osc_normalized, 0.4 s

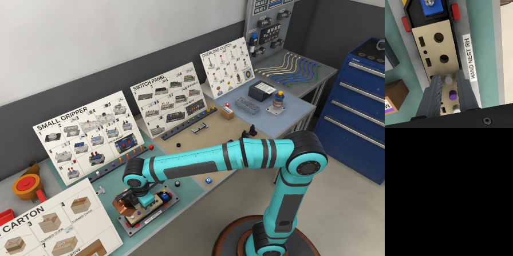R 403 434 49, -1 0 -100, -100 -8 1, 21. Base. Camera -146 615 975, 59 -45 -67, -61 -80 0

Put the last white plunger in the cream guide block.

[0.043, -0.001, 0.223, -0.001, -0.011, -0.021, 0.61, 0.000, 0.000, 0.000]
